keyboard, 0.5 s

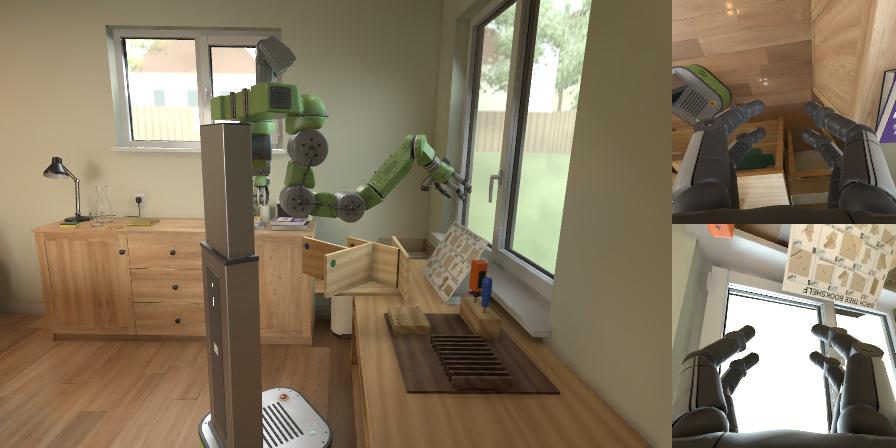R 447 169 1405, 71 64 29, -38 0 93, 62, tips 19 -39 146, 18 39 147, -18 39 147, -18 -39 147. L -416 333 2171, 0 100 -1, 16 0 99, 44, tips 18 30 147, 18 -30 147, -18 -30 147, -18 30 146. Base. Camera 1362, 0 20 98, 100 -1 0

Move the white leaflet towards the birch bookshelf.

B 15 6 -14.6
